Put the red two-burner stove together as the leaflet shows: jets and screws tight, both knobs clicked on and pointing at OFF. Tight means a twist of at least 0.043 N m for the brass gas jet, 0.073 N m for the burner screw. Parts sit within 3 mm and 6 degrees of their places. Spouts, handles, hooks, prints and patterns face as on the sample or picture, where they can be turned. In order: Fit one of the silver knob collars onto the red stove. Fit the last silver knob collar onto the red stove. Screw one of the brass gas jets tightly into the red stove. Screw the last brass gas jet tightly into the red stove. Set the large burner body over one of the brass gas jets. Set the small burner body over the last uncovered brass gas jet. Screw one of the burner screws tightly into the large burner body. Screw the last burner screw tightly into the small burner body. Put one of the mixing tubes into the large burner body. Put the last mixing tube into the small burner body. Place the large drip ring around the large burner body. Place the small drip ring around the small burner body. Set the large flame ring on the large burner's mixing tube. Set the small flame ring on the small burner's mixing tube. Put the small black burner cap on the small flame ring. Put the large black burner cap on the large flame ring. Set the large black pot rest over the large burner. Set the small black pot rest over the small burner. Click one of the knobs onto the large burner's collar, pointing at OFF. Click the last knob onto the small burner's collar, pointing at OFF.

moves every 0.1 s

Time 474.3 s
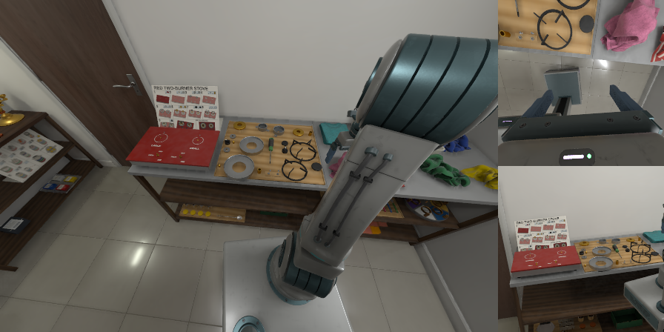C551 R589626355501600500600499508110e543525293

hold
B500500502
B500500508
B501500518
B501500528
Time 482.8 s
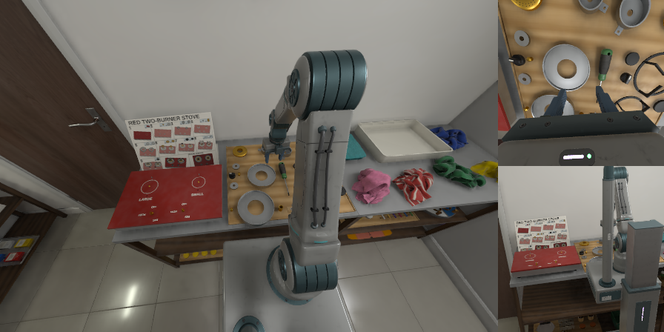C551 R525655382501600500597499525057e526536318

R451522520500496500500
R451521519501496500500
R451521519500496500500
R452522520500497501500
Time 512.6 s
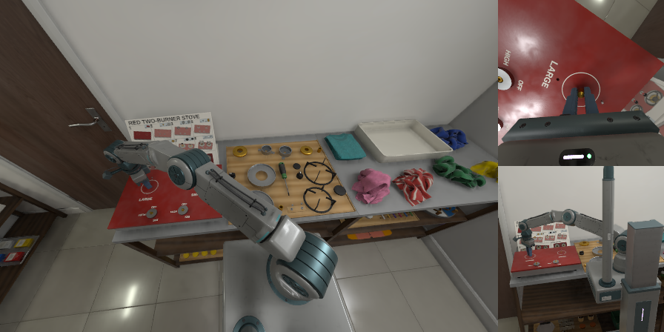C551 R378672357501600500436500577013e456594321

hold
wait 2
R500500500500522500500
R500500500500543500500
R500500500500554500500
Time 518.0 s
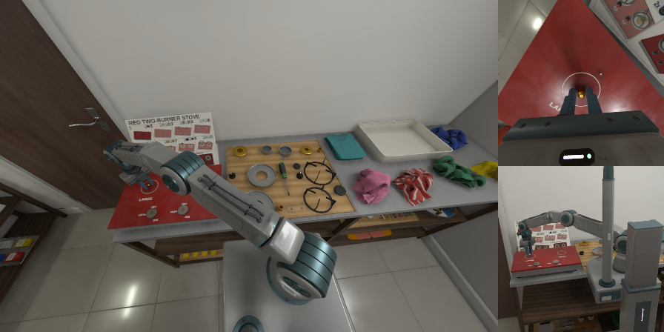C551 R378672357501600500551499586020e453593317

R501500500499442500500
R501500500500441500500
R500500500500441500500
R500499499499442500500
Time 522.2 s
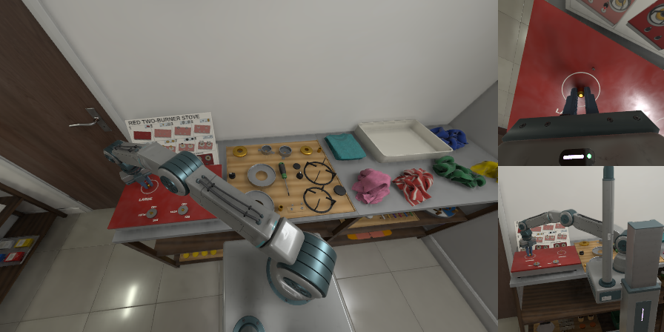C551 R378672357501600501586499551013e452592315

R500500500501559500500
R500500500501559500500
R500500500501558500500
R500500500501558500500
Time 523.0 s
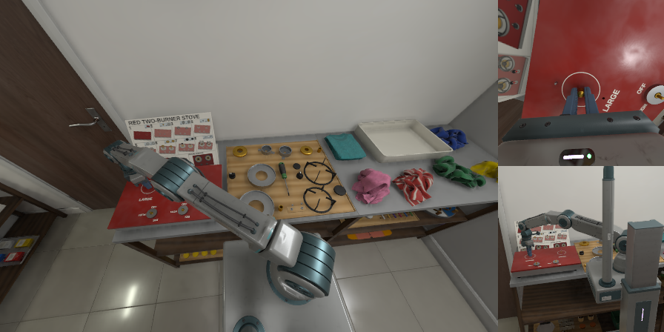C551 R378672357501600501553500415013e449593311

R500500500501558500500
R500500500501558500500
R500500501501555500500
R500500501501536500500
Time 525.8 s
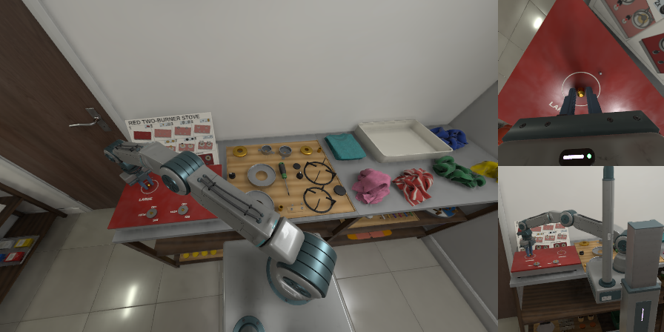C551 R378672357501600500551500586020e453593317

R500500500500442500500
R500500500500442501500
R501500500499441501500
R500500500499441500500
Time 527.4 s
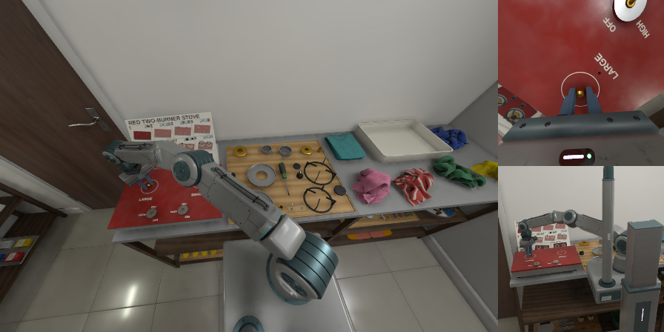C551 R378672357501600501445501417020e457596324

hold
R500500500500500500480
hold
hold
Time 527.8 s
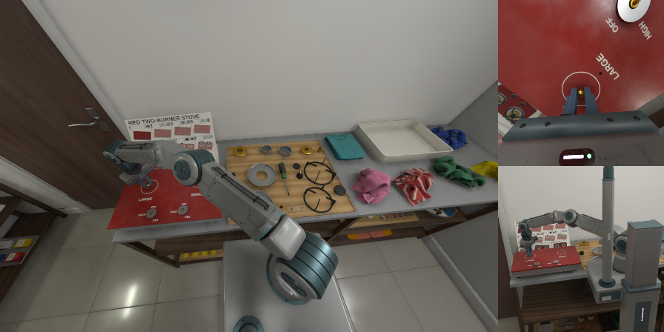C551 R378672357501600501445501416013e458596324

hold
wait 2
R500499500500523500500
R500499500500546500500
R500499499500558500500
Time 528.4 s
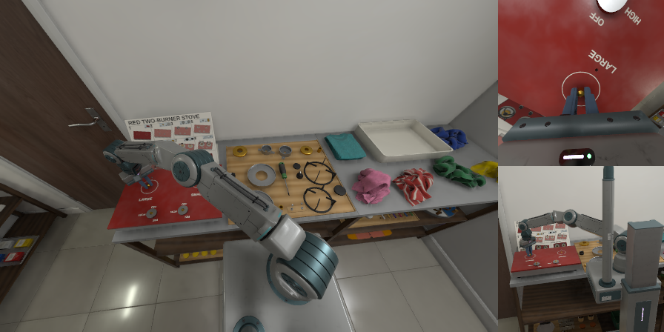C551 R378672357501600501430501429013e457596323

R500499499500558500500
R500499499501558500500
R500499499501558500500
R500500499501559500500
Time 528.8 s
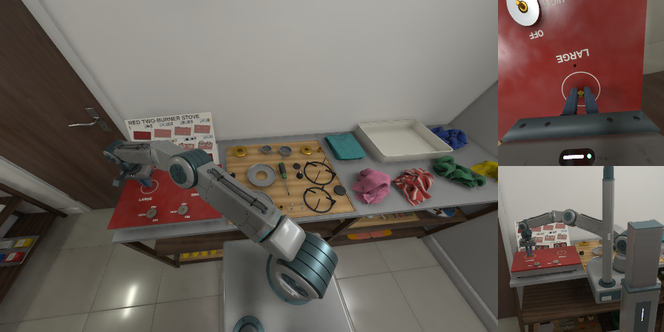C551 R378672357501600501400501503013e456594322

R500500499500559500500
R500500499500558500500
R500500499501558500500
R500500500501558500500
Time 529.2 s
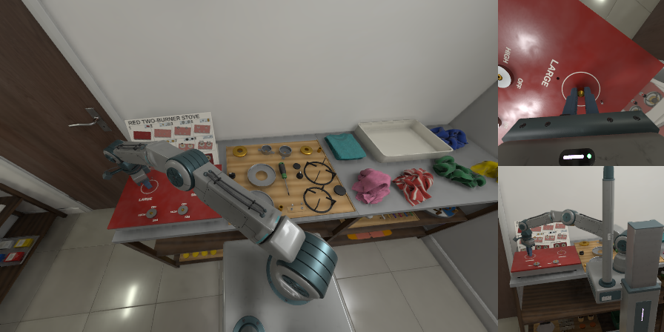C551 R378672357501600501443500582013e455593319

R499500500501559500500
R499500500501559501500
R499500500501558501500
R499500500501558500500
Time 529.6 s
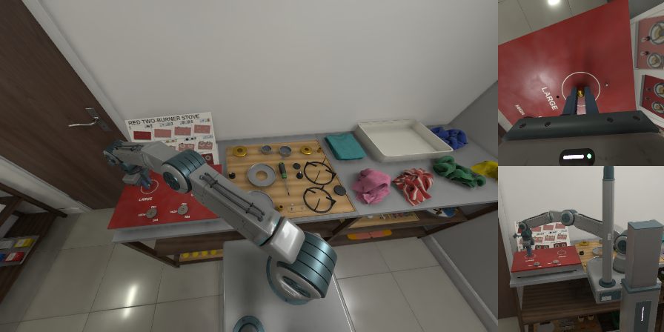C551 R378672357501600501511499599013e454592317

R499500500501559500500
R500500500501559500500e499498497
R500500500501558501500
R500500500501558501500
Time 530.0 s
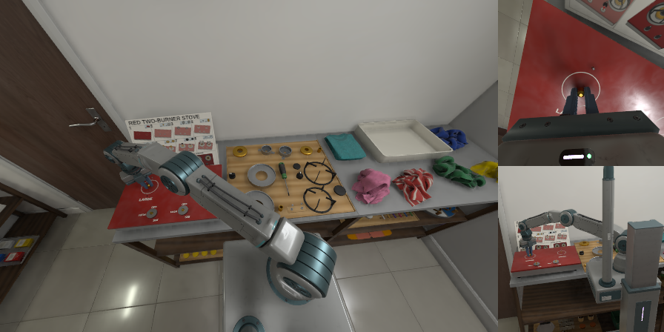C551 R378672357501600501581498559013e453592315

R500500500501558500500
R500500500500559500500
R500500500500559500500
R500500501501558500500
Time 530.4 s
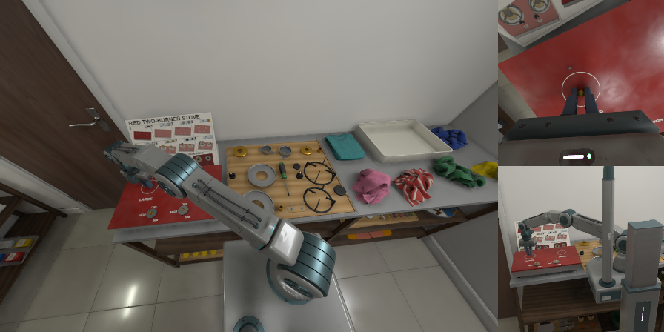C551 R378672357501600501596499471013e451592313

R500500501501558500500
R500500501501558500500
R500499500501559500500
R501499500501559500500
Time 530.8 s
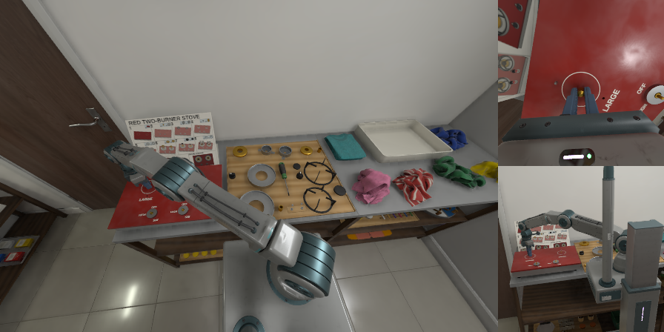C551 R378672357501600501553500415013e450593311

R501499500501558500500
R501499500501558500500
R500500500500482500500
hold
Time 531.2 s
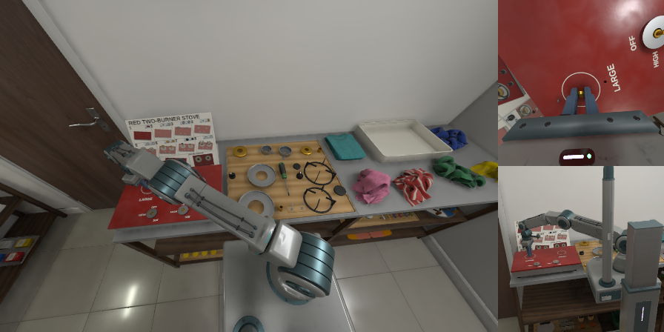C551 R378672357502600501491501400013e449593309

hold
R500500500
hold
R500500500499505500500
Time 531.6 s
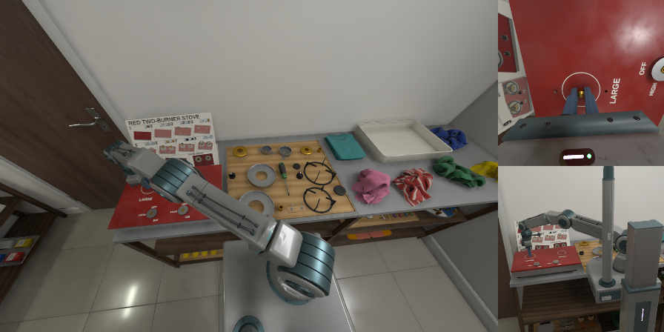C551 R378672357501600501521501402013e449593310

R500500500500516500500
R500500500500526500500
R500500500500530500500
R500500500500525500500
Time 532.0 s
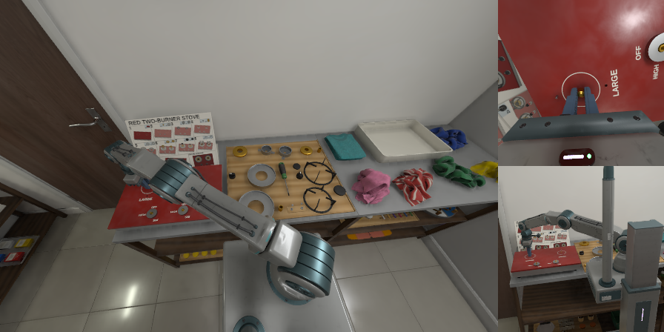C551 R378672357501600500490501400013e449593309

hold
R500500500501504500500
hold
hold
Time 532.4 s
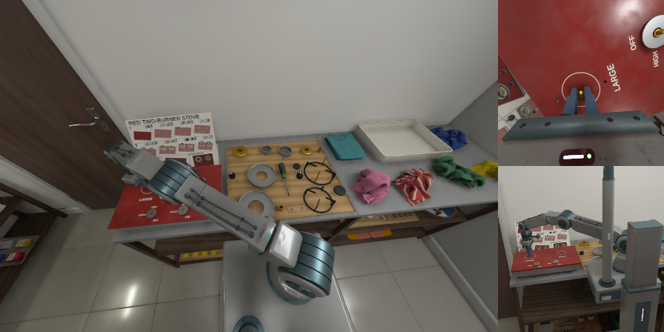C551 R378672357502600501479501402013e449593309

R500500500500510500500
R500500500500518500500
R500500500500514500500
R501500500500506500500
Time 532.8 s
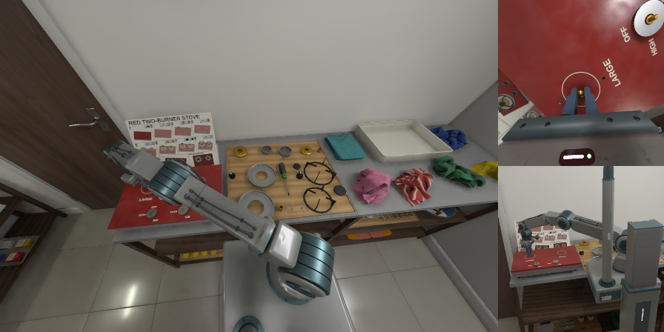C551 R378672357501600501464501407013e448594309

hold
hold
R501500500500501500519
hold
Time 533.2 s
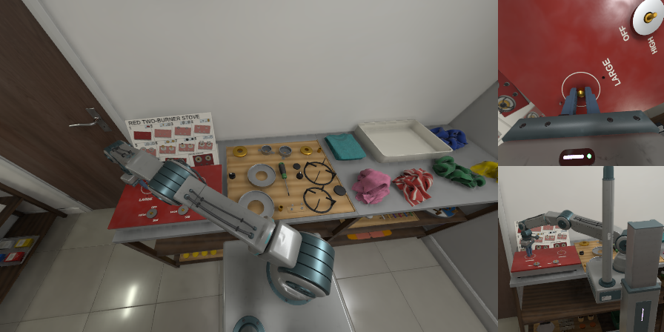C551 R378672357501600501463501407030e448593308

R500499500
hold
hold
hold
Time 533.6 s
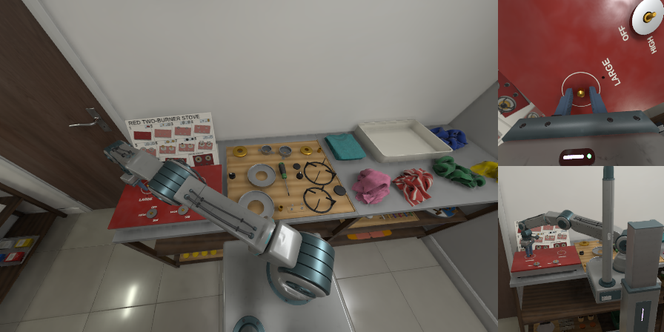C551 R378672357501600501462501408032e448593308

R501484500500499500500
R504469500500496500490
R517466496500482501500
R532477492500466501500
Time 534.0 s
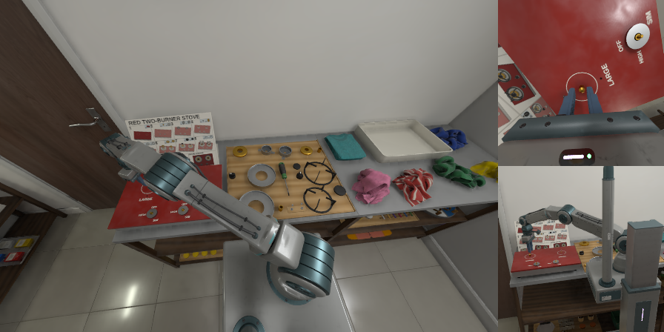C551 R382662356501600501478501403022e451585307

R542488490500456500500
R545495490500454500500
R546500489500453500500
R546499489500452500500
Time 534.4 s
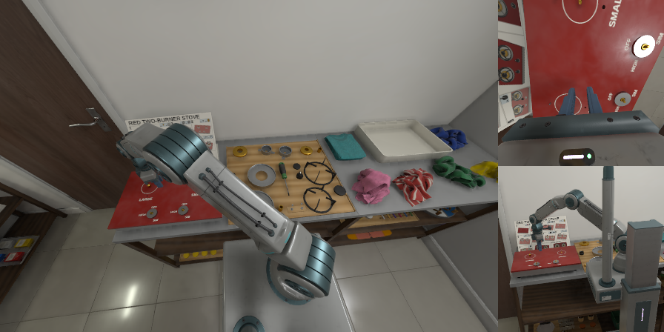C551 R400660352500600501542501409022e462563305

R546499489500452500500
R545500490500453499500
R545500490500453499500
R545500490499452499500
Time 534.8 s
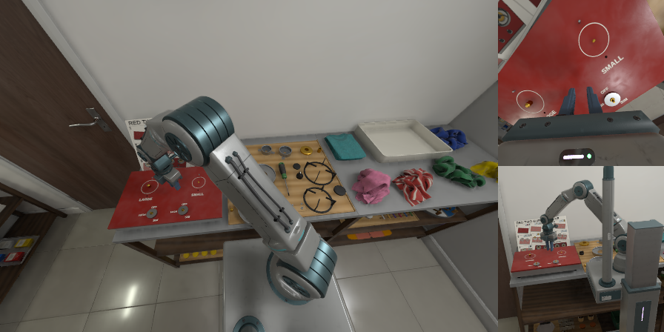C551 R418660347499600502589501455022e475550306

R545499490499452500500
R545500490500453500500
R545499490500453500500
R545500489500452499500
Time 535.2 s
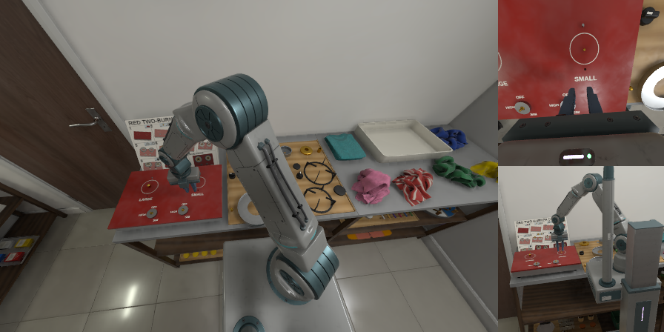C551 R437660343499600501598501521022e489541308

R545500490500452499500
R545500490500453499500
R545499490500453499500
R545501490499452499500
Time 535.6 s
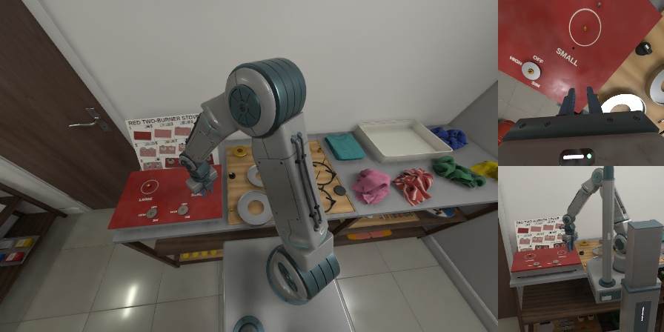C551 R455660339500600501564500577022e503535308

R545505490499452500500e533492503
R544512491500454500500e529496506
R540524492500459500500
R532534492500465499500
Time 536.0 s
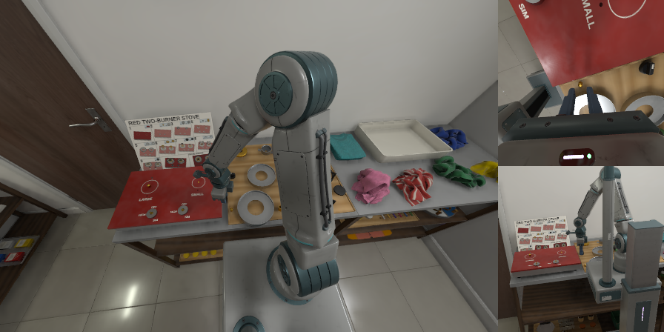C551 R472667335500600500507500600022e514533311

R521538495500477499500
R511534497500488500500
R504525499
R501517500
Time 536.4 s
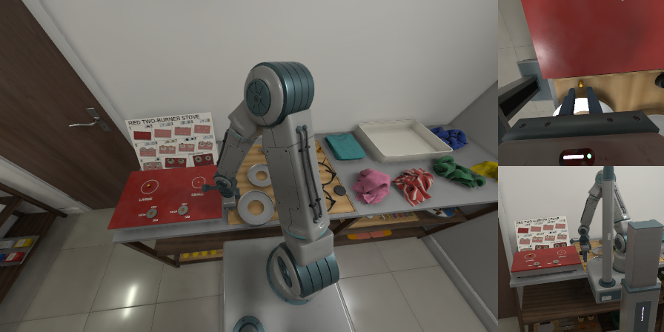C551 R476679334500600500490500600022e509539319

R500512501
R500510500
hold
hold
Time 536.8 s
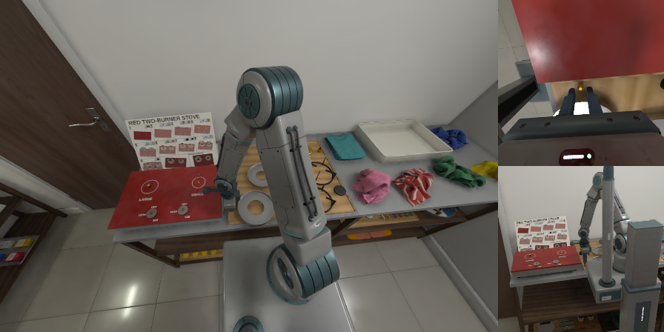C551 R476683334500600500491500600022e506542321

hold
hold
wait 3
R500505499
R499510499
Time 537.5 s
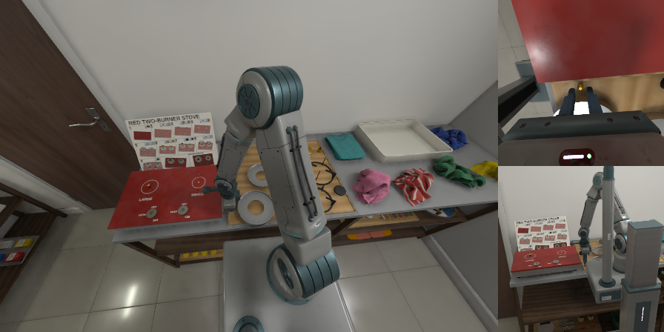C551 R476683334500600500491500600022e505542321

R499513499
R499512500
R500511500
R500509500
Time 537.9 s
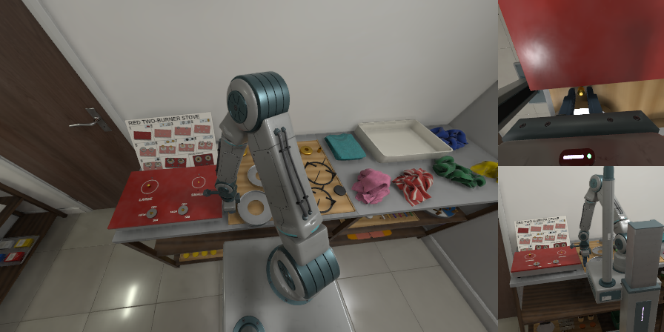C551 R476688334500600500491500600022e500545323

R500505500
R501502500
hold
hold
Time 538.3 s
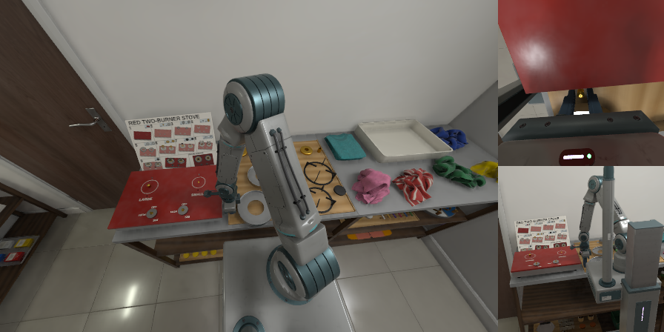C551 R476690334500600500491500600022e499546323

R500500500500500500478
hold
hold
hold
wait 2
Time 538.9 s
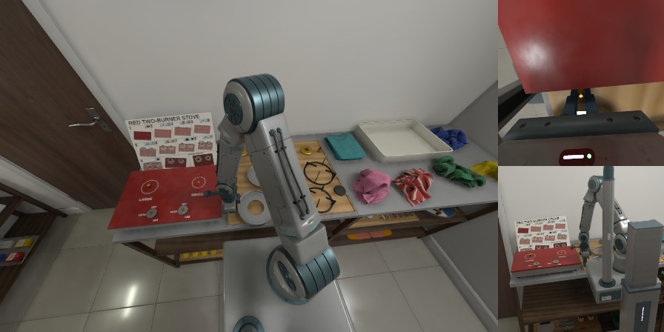C551 R476690334500600500491500600013e499546323

R500483499
R499466500
R498452502500499500500
R493450505500498500500
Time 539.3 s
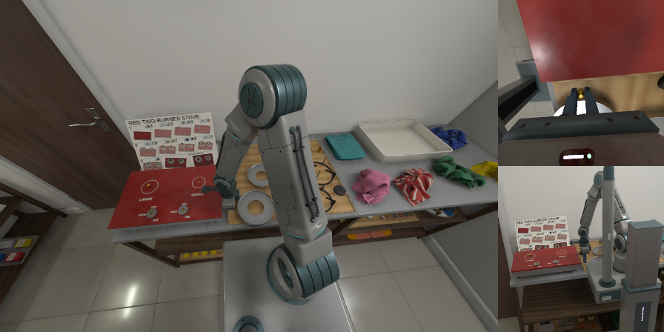C551 R476678334500600500491500600013e509539319

R481455513499495500500
R470464521499492500500
R460478529499490500500
R455489532500490500500
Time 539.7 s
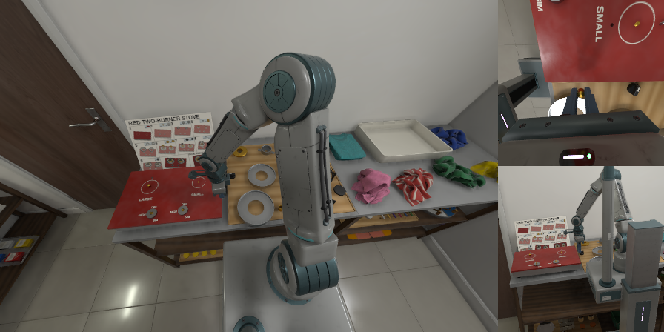C551 R465663342500600500481500598013e515536317

R453495532500489500500
R453496532501489500500
R455497531501489501500
R458498529500490501500
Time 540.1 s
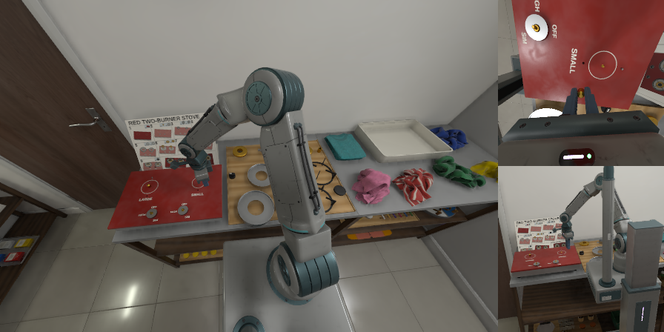C551 R446661355501600500466500594013e508546327

R467504524500492500500
R476509517501494500500
R487512509
R495511503500499501500
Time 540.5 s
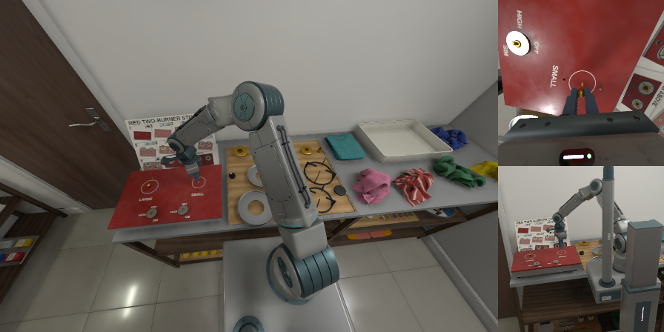C551 R436664362501600500458500591013e501554333

R500510501
R500508501
R500506500
hold
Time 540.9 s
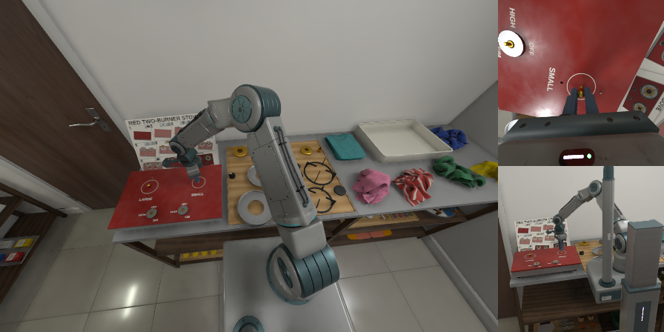C551 R435668363500600500458500591013e500556334

hold
hold
R500499500
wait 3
R500501500
R501503500
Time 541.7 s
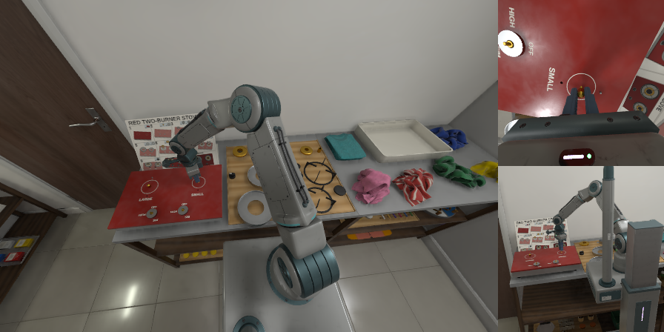C551 R435668363500600500458500591013e500556334

R501505501
R501505501
R500505500
R500505500
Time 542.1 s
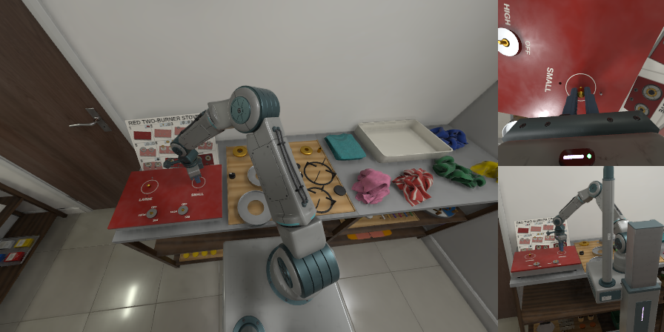C551 R436669363500600500458500591013e500557335

R500505500
R500505500
R500505500
R500505500
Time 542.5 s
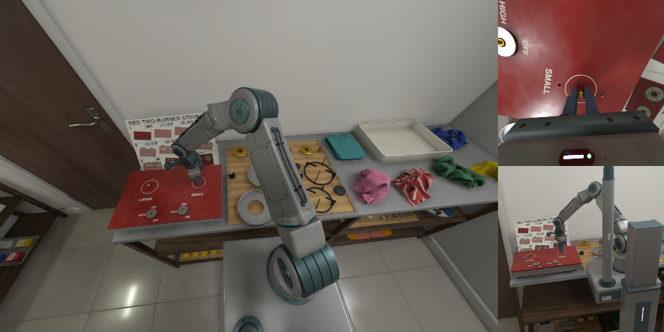C551 R435672363500600500458500591013e499558336

R500504500
R500500500
hold
hold
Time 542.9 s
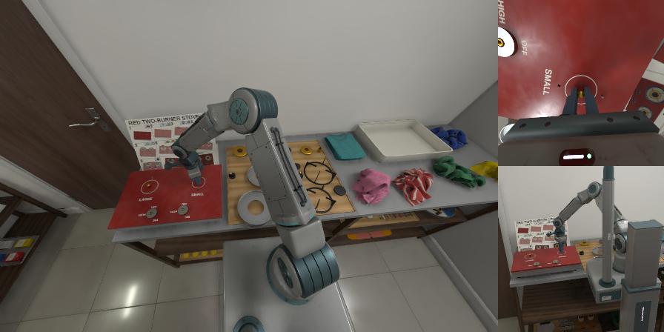C551 R435672363500600500458500591013e499558336

hold
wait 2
R500500500501522500500
R500500500500543499500
R500500500500554499500
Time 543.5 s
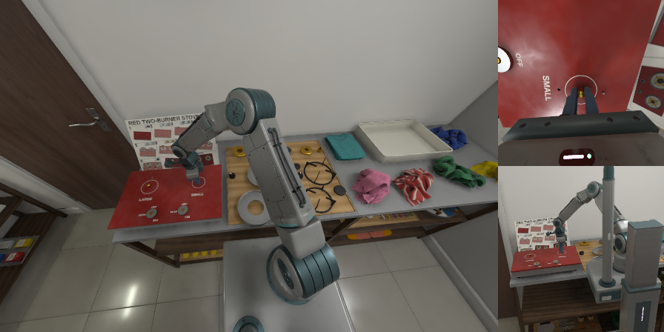C551 R435672363500600500485500599013e496557333

R500500500500555499500
R500500500500556499500
R500500500500556499500
R500500500500555499500
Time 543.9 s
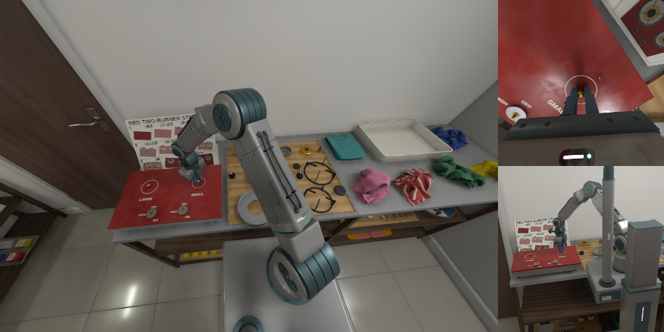C551 R435672363501600500560500580013e491555327

R500500500500555499500
R500500500500555499500
R500500500500555499500
R500500500500555499500
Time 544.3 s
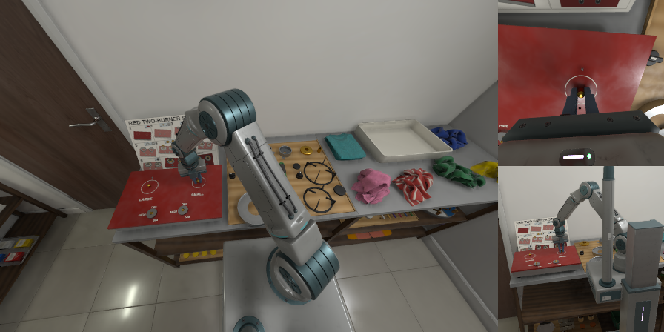C551 R435672363501600499599500515013e485553322

R500500500500555499500
R500500500500555499500
R500500500500555499500
R500500500500556499500
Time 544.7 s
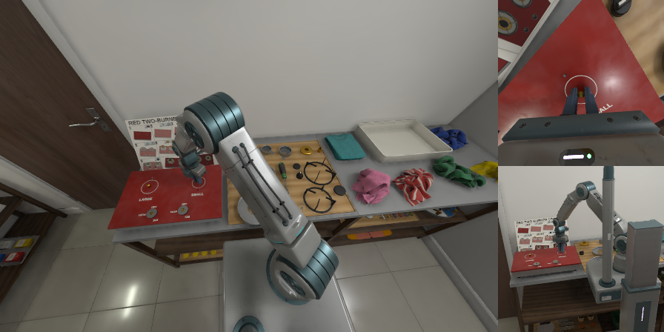C551 R435672363500600499581499441013e479553316

R500500500500556499500
R500500500500555499500
R500500500500555499500e488502488
R500500500500555499500
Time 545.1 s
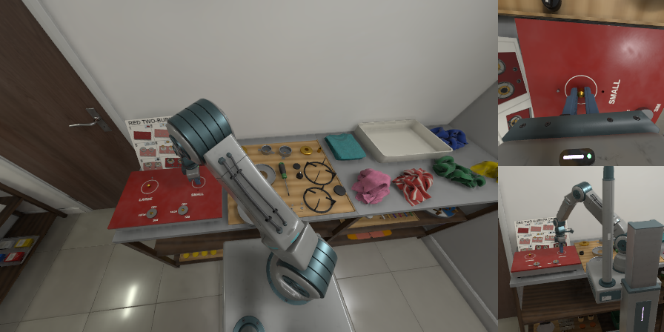C551 R435672363500600499516500401013e474554310

R500500500500555499500
R500500500500555499500
R500500500500552499500
R500500501500534500500
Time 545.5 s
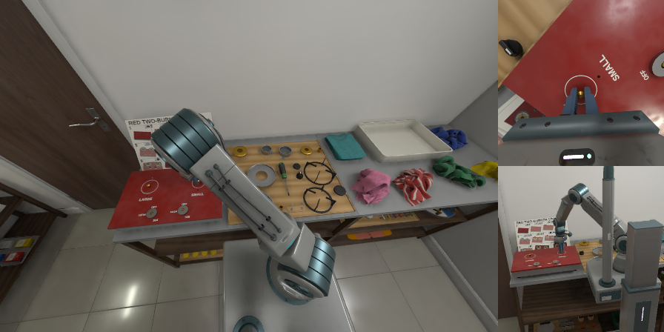C551 R435672363500600500443500418013e468555305

R500500501500514500500
hold
hold
R500500500500499500510
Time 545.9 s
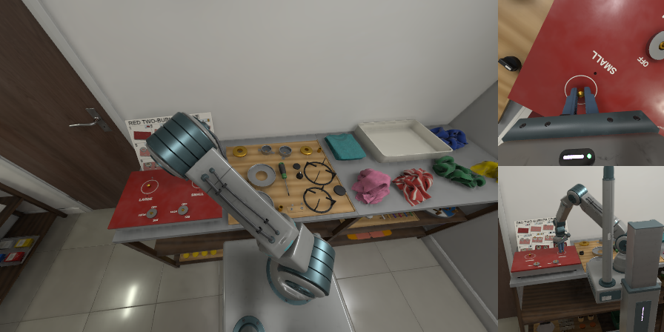C551 R435672363500600500433500426013e467556304

R500500500500499500507
hold
hold
R501500501500496500500
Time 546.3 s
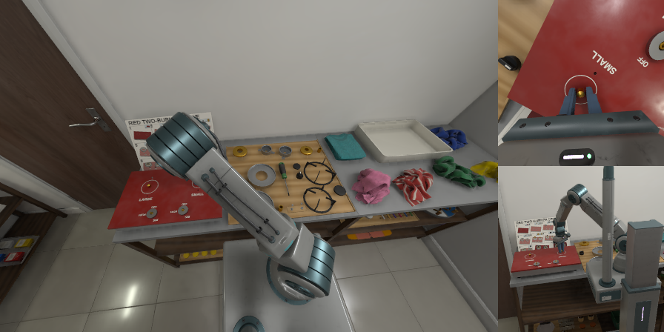C551 R435672363500600500433500426020e467556304

R501500500500477500500
R500500500500456501500
R500500500500444501500
R500499500500442500500
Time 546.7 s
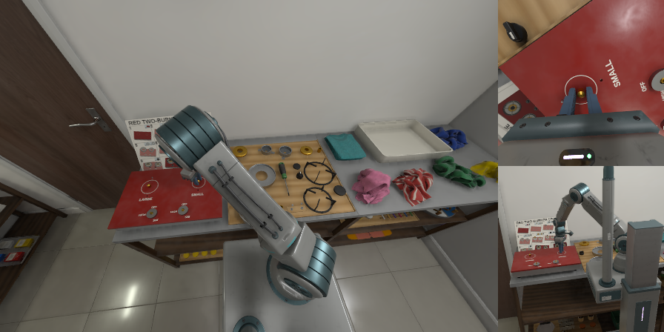C551 R435672363500600500478500402020e471554308

R500499500500442500500
R500500500500442501500
R501500500500442501500
R500500500500442500500
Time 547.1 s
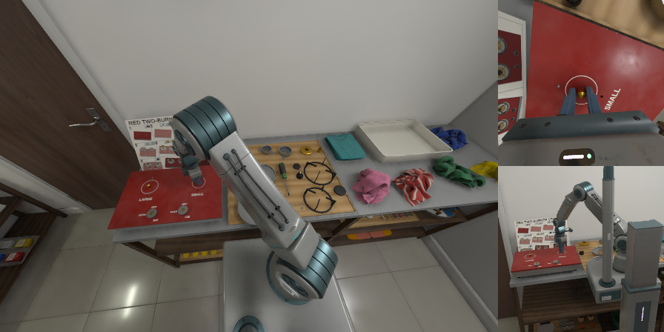C551 R436672363500600500556500417020e477553313

R500499499500442500500
R500500500500442501500
R501500500500442501500
R500500500500442500500
